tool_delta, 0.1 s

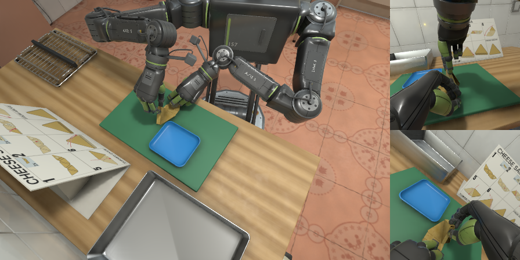R -141 556 368, 1 100 -1, -51 -1 -86, 7, tips 15 35 125, 24 58 125, 7 57 125, -10 40 66, -22 39 60. L -102 602 436, -62 78 5, 43 28 86, 2, tips 15 -38 123, 24 -55 124, 6 -56 124, -10 -41 61, -22 -40 55. Base. Camera 632, -3 89 45, 100 4 0

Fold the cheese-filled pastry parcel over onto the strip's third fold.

R508496516501498500493t505513496i498488496m500499500r500500499l500500500 L494502502499500499501t500500500i500500501m500500500r500500500l500501501 B500500500
